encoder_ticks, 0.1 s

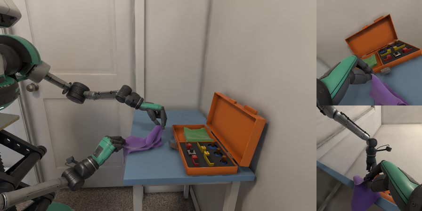R joints 32 31 -67 87 -126 -43 161, 519 28 782, 74 61 -29, 23 18 96, 0, tips 15 37 126, 24 49 125, 8 49 127, -10 43 56, -22 42 51. L joints 55 23 -49 85 11 -54 56, 693 64 841, 35 -20 -92, -94 -6 -34, 0, tips 15 -42 125, 24 -51 126, 6 -48 126, -10 -43 56, -22 -42 51. Torso joints 202. Base. Camera 581 -645 1175, 12 94 -31, 99 -12 3
2409,2405,1289,3033,613,1562,3879,0,15,37,126,24,49,125,8,49,127,-10,43,56,-22,42,51,2679,2307,1490,3013,2174,1429,2689,0,15,-42,125,24,-51,126,6,-48,126,-10,-43,56,-22,-42,51,202,0,0,2048

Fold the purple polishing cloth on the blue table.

2388,2416,1331,3085,629,1619,3848,0,16,51,121,22,44,124,6,42,123,-10,43,56,-21,42,50,2679,2307,1490,3013,2174,1430,2690,0,16,-56,121,22,-44,124,6,-42,123,-10,-43,56,-21,-41,51,203,0,0,2048
